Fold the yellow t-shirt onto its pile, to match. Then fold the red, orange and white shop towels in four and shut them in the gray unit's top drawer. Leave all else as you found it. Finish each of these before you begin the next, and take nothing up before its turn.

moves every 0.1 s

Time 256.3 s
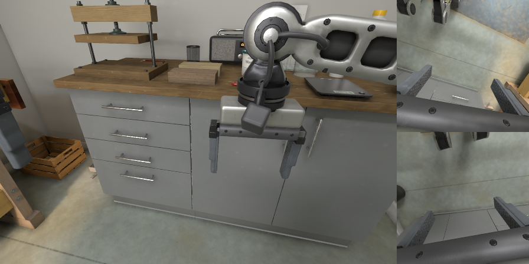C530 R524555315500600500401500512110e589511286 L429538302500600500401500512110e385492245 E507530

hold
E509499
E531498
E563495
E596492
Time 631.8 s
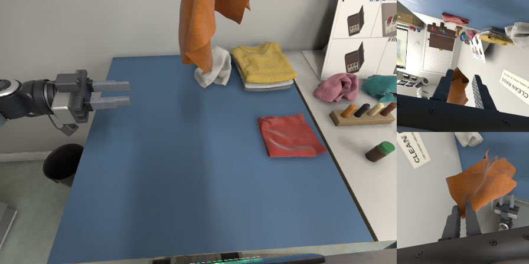C555 R510502337459570559506566425010e598492293 L464571329597512521479500598036e381552253 E495555

R498496500501500501500 L500498497500500497500e501506496
hold
hold
R500499500
hold
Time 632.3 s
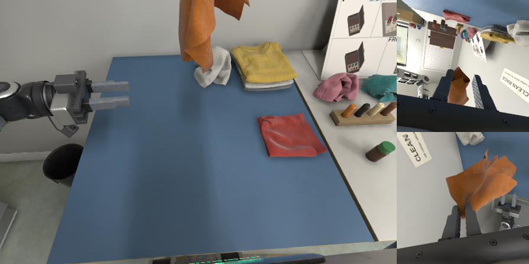C555 R509501337458569559505567426010e598491293 L465570328597510521479500598036e381553252 E495555

hold
hold
hold
hold
hold
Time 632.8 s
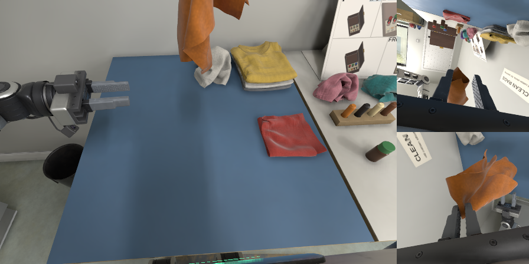C555 R509501337458569559505567426010e598491293 L465570328597510521479500598036e381553252 E495555

hold
hold
hold
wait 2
Le503507498
Le506514496
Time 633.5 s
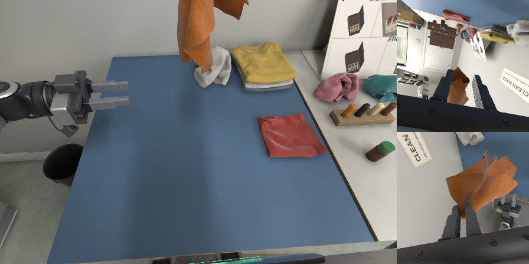C555 R509501337458569559505567426010e598491293 L464570328597510521479499598036e381554252 E495555

Le508518495
Le509519495
Le510519495
Le511519496
L501500500e512520496
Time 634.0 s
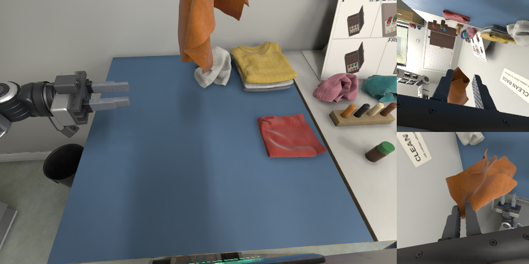C555 R509502337458569559505567426010e598491293 L464571328597510521479500598036e386564249 E495555

R500499501 L506499500500496498500e512520492
R500496502 L513498500501491496500e509517486
R500494502 L517497499502488494500
R499494503 L518496499503487494500
R499494504 L518496499503486494500
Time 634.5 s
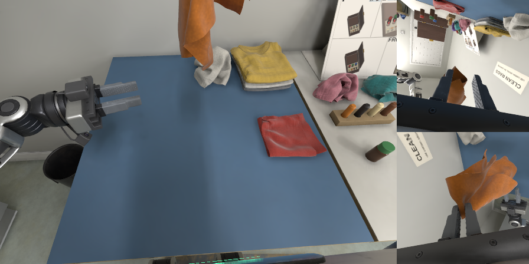C555 R509500338458569559505567426010e597491293 L471569328593503536464499593036e391573242 E495555

R500494503 L517496499502486494500
R500493503 L517495499503487494500
R500493504 L516494500504487495500
R500493504 L516494501504486495500
R500492504 L516494501504486495500
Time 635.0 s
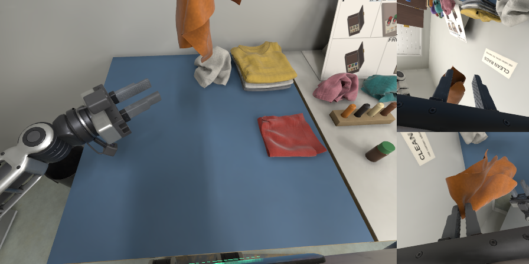C555 R509496340458569559505567426010e596489294 L480567328581491558442499581036e396579236 E495555

R500492504 L515494500505486495500
R500492504 L515494500505486496500
R499493504 L515495500505486496500
R499493504 L515494500505486495500e519514501
R500493504 L515494499504486495500e527518497
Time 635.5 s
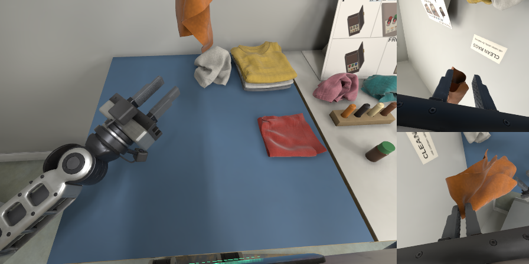C555 R509492342458569559505567426010e594488294 L488563328562478575423498563036e404585235 E495555

R500492504 L515494499504486495500e533520495
R500494503 L514492503505486496500
R500496502 L513489508505487497500
R500497502 L513488511505488498500
R500497501 L513488511506488498500
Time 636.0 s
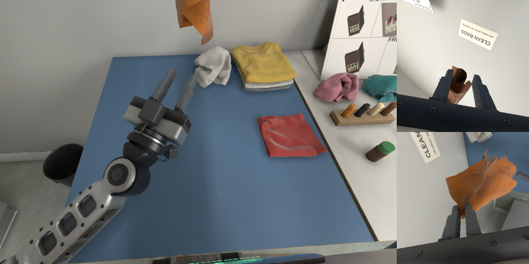C555 R509489343458569559505567426010e592487294 L495558331540468586409499542036e422594236 E495555

R500498501 L512487511506487498500
R500498501 L513487511505488498500
R500498502 L513488511505488498500
R499497502 L512488510505488498500
L509491506504491499500
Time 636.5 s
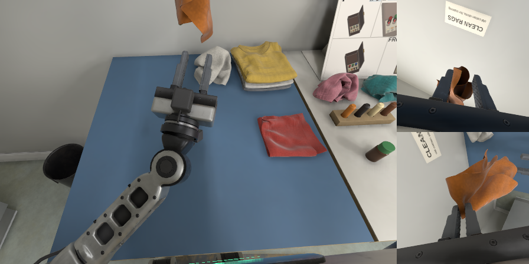C555 R509488344458569559505567426010e592486294 L502552336519458589402500520036e442598241 E495555

R500499500 L504496503
hold
hold
hold
hold
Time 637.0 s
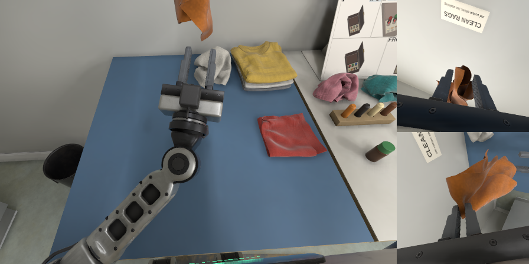C555 R509488344458569559505567426010e591486294 L503551337515456589401500517036e444598242 E495555

hold
hold
hold
hold
hold
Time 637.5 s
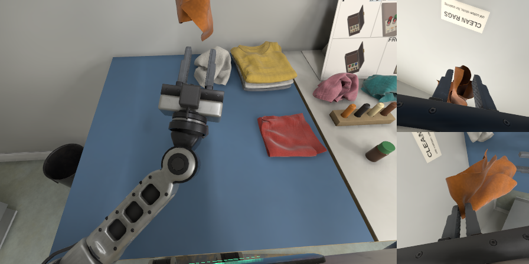C555 R509488344458569559505567426010e592486294 L503551337516456589401500517036e444598242 E495555

hold
hold
hold
L501497505
L503494511
L504493515
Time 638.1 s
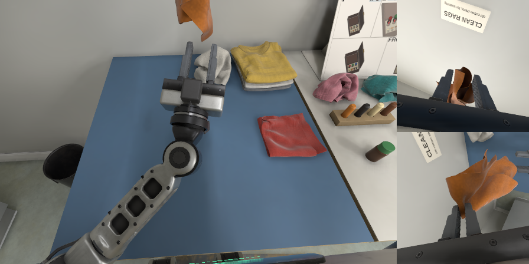C555 R509488344458569559505567426010e592486294 L504549340516456589401500517036e446597244 E495555

L504493515
L504493514
L504494512
L502496508
hold
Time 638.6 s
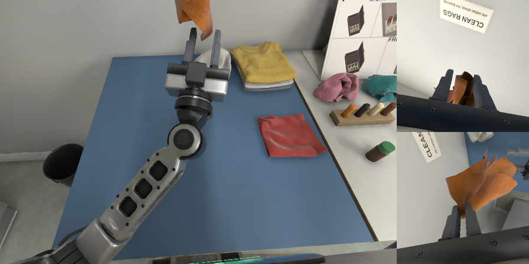C555 R509488344458569559505567426010e591486294 L505546346515456589401500517036e450596249 E495555

hold
L501500500500500500488
hold
L500500500
hold
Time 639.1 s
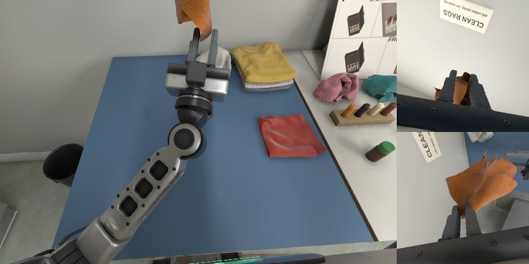C555 R509488344458569559505567426010e591486294 L506546346515456589401500517024e450596249 E495555

L500500500500500499488
hold
hold
hold
L500500500500500501494
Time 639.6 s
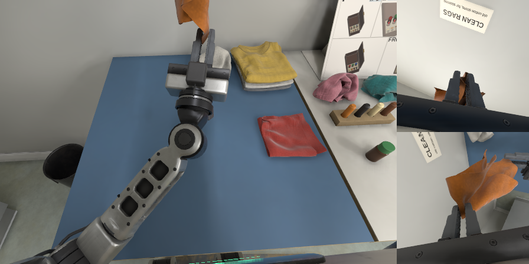C555 R509488344458569559505567426010e592486294 L506546346515456589401500517002e450596250 E495555

L500500500500500501494
L499500500500500500495
hold
hold
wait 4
R502502500499499501500 L497500500498506501500
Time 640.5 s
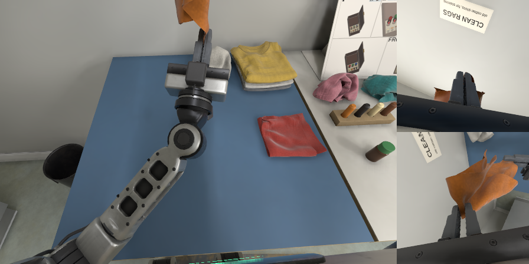C555 R509488344458569559505567426010e592486294 L506546346515456589401500517002e450596249 E495555

R505505500498499502500 L494500499496512502500
R506506500498499502500 L493499498496514503500
R506506500498498501500 L493499498496514502500
R506506501498498501500 L493499498496514502500
R505506501498499502500 L493499498495514503500
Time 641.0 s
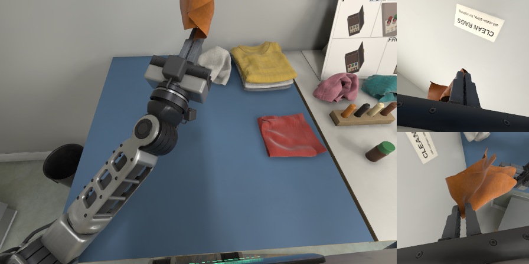C555 R512491344455570556506564424010e595490294 L502546345538464585408498540002e434594252 E495555

R506506500498499502500e508504497 L493499498495515503500
R506506500498498502500 L493500498495515502500
R506506500498498502500 L493500497495514502500
R506506501497499501500 L492499497496514502500
R506505501497499501500 L492499497496515503500
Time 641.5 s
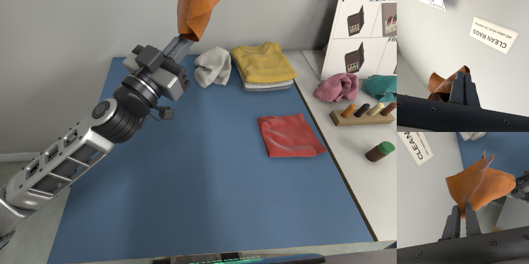C555 R515494345451570552506562421010e599493293 L498546344560473575422499562002e410582261 E495555

R506506500498498502500 L492499497495514503500e464465513
R507510500497498503500 L492498498495514505500e465458515
R509514501496497504500 L492496498496514507500e467454514
R509517501495497504500 L491494499495513508500
R510517501496497504500 L491494499495513508500
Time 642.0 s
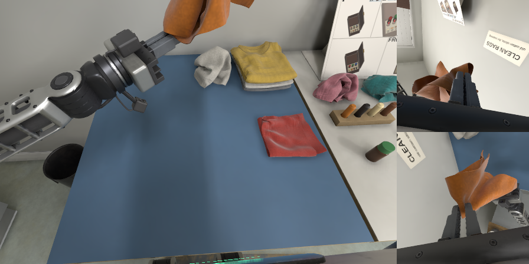C555 R519500345445571545506557418010e604499292 L494544343579486559440498580002e392560268 E495555

R509516500496497504500 L491494499495513507500
R509516501495497504500 L491494498496513508500e488469504
R509517501495498504500 L491494498496513508500
R510516501495498504500 L490495498495513508500
R510516500496497504500 L490494498495513508500e499487505
